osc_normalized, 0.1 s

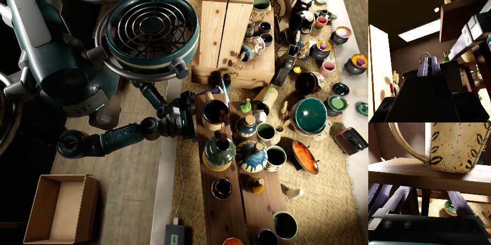R 375 341 233, 40 92 -1, 92 -40 -1, 80. L 280 378 232, 40 69 60, 91 -39 -15, 9. Camera 568 104 863, -36 18 -91, 50 86 -3

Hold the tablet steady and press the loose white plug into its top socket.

[0.000, 0.000, 0.000, 0.000, 0.000, 0.000, -1.00, -0.002, -0.006, 0.006, -0.013, -0.024, -0.014, 0.89]
